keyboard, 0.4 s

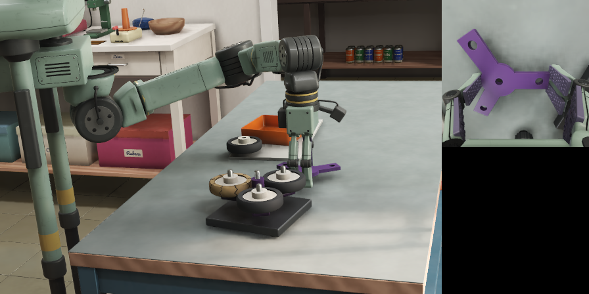R 133 517 1409, 0 100 0, -26 0 -97, 94. Base. Camera 543, -2 30 95, 100 7 0

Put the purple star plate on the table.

> f7 x11
